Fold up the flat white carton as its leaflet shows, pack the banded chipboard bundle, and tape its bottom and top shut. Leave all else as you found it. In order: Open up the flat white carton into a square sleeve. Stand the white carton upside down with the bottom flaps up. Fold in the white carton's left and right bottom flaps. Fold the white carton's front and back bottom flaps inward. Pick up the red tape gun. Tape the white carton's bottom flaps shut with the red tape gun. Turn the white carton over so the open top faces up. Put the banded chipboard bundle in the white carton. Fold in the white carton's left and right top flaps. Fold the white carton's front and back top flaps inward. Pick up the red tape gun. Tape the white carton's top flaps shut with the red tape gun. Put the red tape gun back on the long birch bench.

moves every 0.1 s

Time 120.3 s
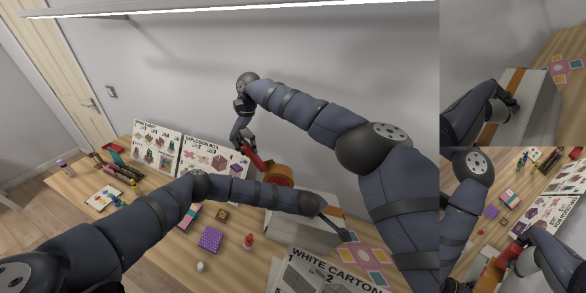C539 R526586349556577468426563523016t513531624i517561625m502562625r488554622l473557609e565542300 L587641319509599506417511445000t514452622i522453624m505451624r487449622l472447610e483589316

hold
hold
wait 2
Rt503534485
R503501501
R504501501
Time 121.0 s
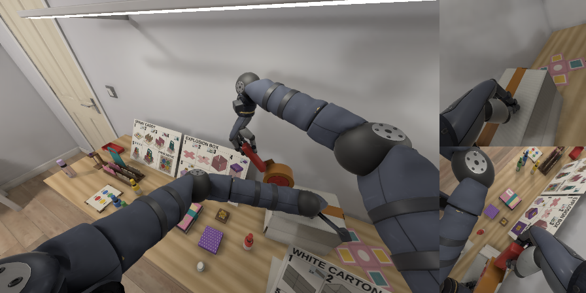C539 R527587349556577468426563523016t512531624i517561625m502562625r488554622l473557609e565542300 L587641319509599506417511445000t514452622i522453624m505451624r487449622l472447610e483589316

hold
hold
hold
R499500503498500497500
R497499503498500494500
R496501503499500495500
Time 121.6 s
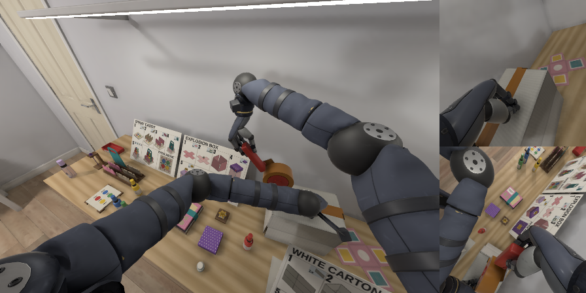C539 R526587350558575467428566522016t512531624i517561625m502562625r488554622l473557609e561542300 L587641319509599506417511445000t514452622i522454624m505451624r487449622l472447610e483589316

R498503502
R501505502
R501505502
R501504502
hold
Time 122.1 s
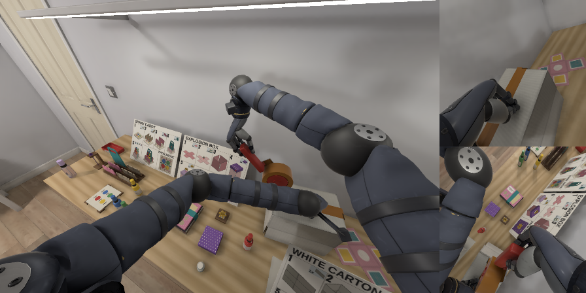C539 R525588350560573467430568522016t511531624i517561625m502562625r488554622l473557609e559543300 L587641319509599506417511445000t514452622i522453624m505451624r487449622l472447610e483589316

hold
hold
R504496501501500504500
R507492501502500508500t506534485
R509495500502500509500
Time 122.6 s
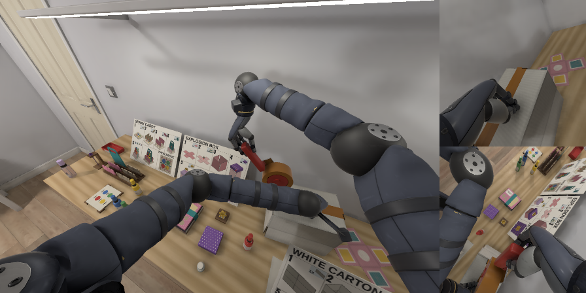C539 R526586350555578468425562523016t511531624i517561625m502562625r488554622l473557609e564542300 L587641319509599506417511445000t514452622i522454624m505451624r487449622l472447610e483589315

R509500499502500508500
R509504499501500506500
R509505500501500504500
R506504501
hold
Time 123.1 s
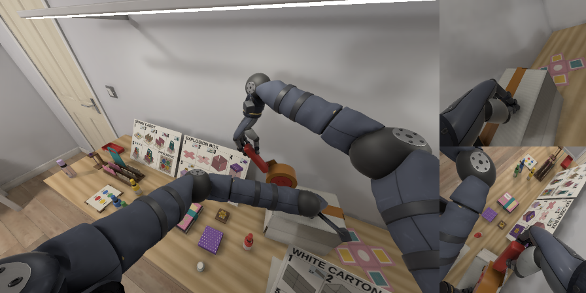C539 R529587349549582470421556524016t512532624i517562626m502563626r488554622l473557609e573544299 L587641319509599506417511445000t514452622i522454624m505451624r487449622l472447610e483589316

hold
R501496502499500498500t506532487i503476490m502488495
R500490502498500495500
R499487503498500494500
R499489503498500494500
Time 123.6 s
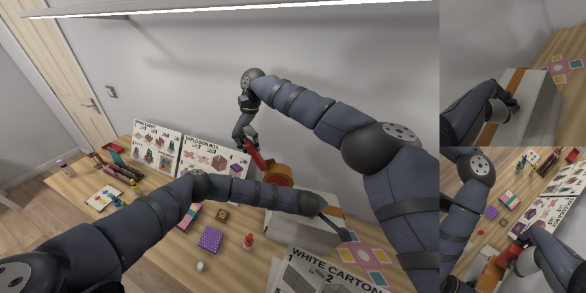C539 R528583349554578468425562523016t513530625i517560625m503561625r488554622l473557609e568541299 L587641319509599506417511445000t514452622i522454624m505451624r487449622l472447610e483589316

R500493502499500496500t505535485
R502497501
hold
hold
R503503501499500498500
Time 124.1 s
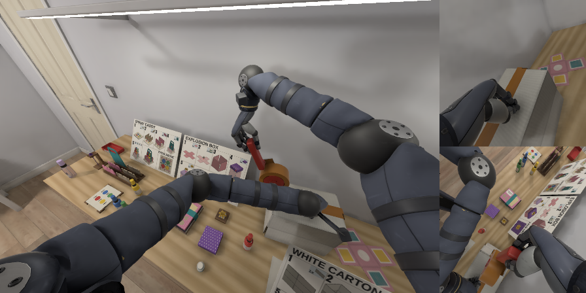C539 R528582349556577468426563523017t513529625i517560625m503561625r488554622l473557609e566540299 L587641319509599506417511445000t514452622i522454624m505451624r487449622l472447610e483589316

R505507500e501500500
R508511499499500497500e503500500
R510511498498500495500
R511509498497500492500
R510506499497500490500t504537483i503479491m501491496
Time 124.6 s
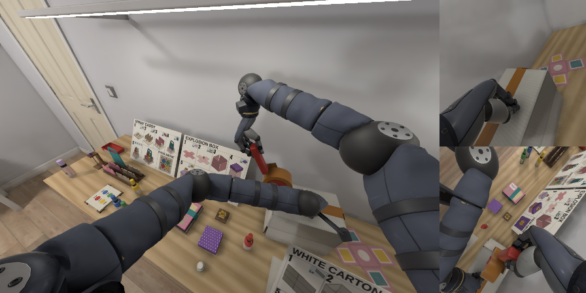C539 R532587348561571466431569521017t513529625i517561625m503562625r488554622l473557609e567541299 L587640319509599506417511445000t514451621i522454624m505451624r487449622l472447610e483589316

R509503499497500490500
R509502499497500491500t504535484m501489496
R508501499t504534485i501478492m501486495
R506501499498500494500
hold
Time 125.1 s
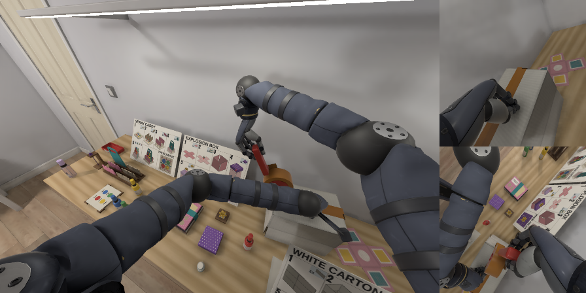C539 R533587347565568465434573520019t513531624i522563625m503566626r488554622l473557609e566541299 L588641319509599506417511445000t514451621i522454624m505451624r487449622l472447610e483589315

Ri499479493m501483494
hold
R506503500
R506507500
R505511500
R505512500498500496500
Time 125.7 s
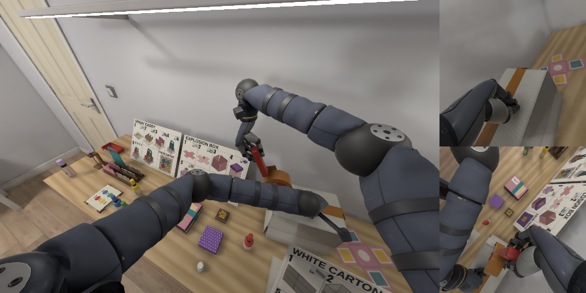C539 R533589347565568465435573520019t514531624i524564626m502567626r488554622l473557609e566542300 L588641319509599506417511445000t514451621i522453624m505451624r487449622l472447610e483589315

R504508500500500502500
R504504501502500508500t506535483i496478491m503484494
R504499502503500513500
R504493504504500515500 L499512503
R506486505505500517500e530498491
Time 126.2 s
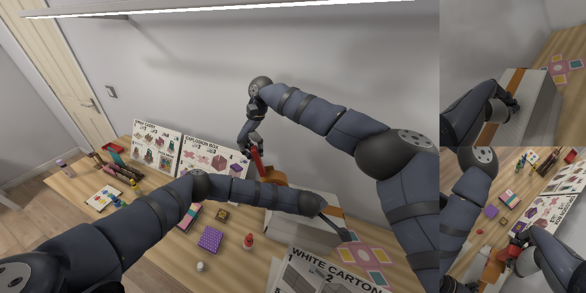C539 R533588348548582470420555525017t514532623i524563626m503566626r488554622l473557609e575544298 L587641319509599506417511445000t514451621i522454624m505451624r487449622l472447610e483589316

R509480506505500518500e530498490 L499511502
R515475506505500517500e529500489
R518474506505500517500e527501489
R516477506504500514500e521499490
R513484505502500510500e514499492
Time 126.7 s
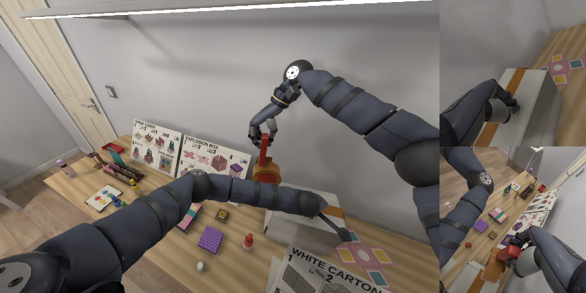C539 R538577351521595479408526528017t514533623i524563626m503566626r488554622l473557609e590544293 L587641319509599506417511445000t514451621i522454624m505451624r487449622l472447610e483589316

R507491504501500505500
hold
hold
hold
hold
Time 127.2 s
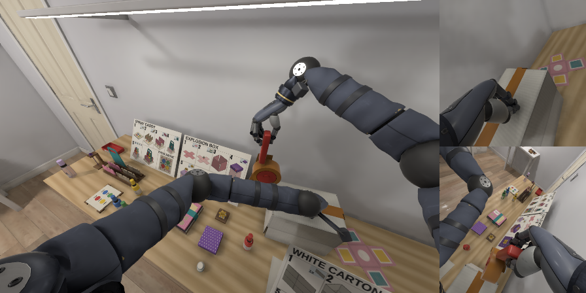C539 R539575351518596479407524529017t514533623i524563626m503566626r488554622l473557609e592544292 L587641319509599506417511445000t514451621i522454624m505451624r487449622l472447610e483589315

R502500501
R504496501500500501500 L499507502
R507490500502501503500 L501501502
R514483498504502504500 L499491500
R521478496505504506500 L494479494500498501500
